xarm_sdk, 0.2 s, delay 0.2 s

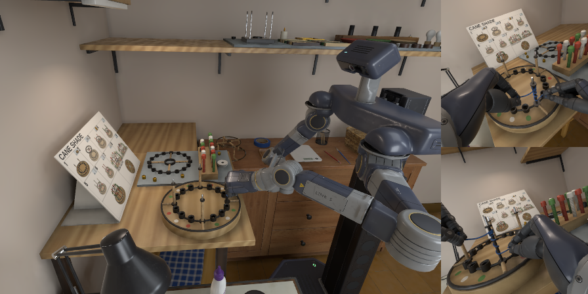R 501 33 61, 82 48 -31, 57 -67 48, 0, tips 11 42 125, 18 49 125, 6 45 64, -11 43 56, -22 41 51. L 504 125 123, 10 -45 -89, -93 27 -25, 0, tips 14 -41 125, 17 -51 126, 6 -45 63, -10 -43 56, -22 -42 50. Base. Camera 634 833 639, -10 -89 -44, -99 10 3
right.set_servo_cartesian([500.9, 33.2, 61.4, 122.9, -55.5, 92.5])
right.set_gripper_position(0)
right.move_thumb(10.6, 42.3, 125.3)
right.move_index(17.9, 48.6, 124.8)
right.move_middle(6.3, 45.1, 63.9)
right.move_ring(-10.6, 43.1, 56.2)
right.move_little(-21.9, 41.3, 51.1)
left.set_servo_cartesian([504.2, 124.5, 122.6, -164.5, -23.2, -112.6])
left.set_gripper_position(0)
left.move_thumb(14.1, -41.5, 125.4)
left.move_index(16.7, -51.2, 125.6)
left.move_middle(6.4, -44.7, 62.9)
left.move_ring(-10.4, -43.2, 55.7)
left.move_little(-21.9, -41.7, 50.5)
base.move(0.0, 0.0, 0.0)

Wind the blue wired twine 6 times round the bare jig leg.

right.set_servo_cartesian([501.4, 32.7, 61.1, 122.9, -55.5, 92.5])
right.move_thumb(16.1, 56.7, 121.4)
right.move_index(18.2, 39.1, 120.6)
right.move_middle(6.4, 44.6, 63.7)
right.move_ring(-10.8, 43.3, 55.8)
right.move_little(-21.4, 41.2, 51.4)
left.set_servo_cartesian([536.7, 113.8, 123.4, -175.7, -25.5, -109.7])
left.move_thumb(16.7, -62.2, 117.3)
left.move_index(20.4, -31.1, 116.9)
left.move_middle(6.4, -44.6, 63.1)
left.move_ring(-10.6, -42.8, 55.7)
left.move_little(-21.4, -41.7, 50.4)
base.move(0.0, 0.1, 0.0)
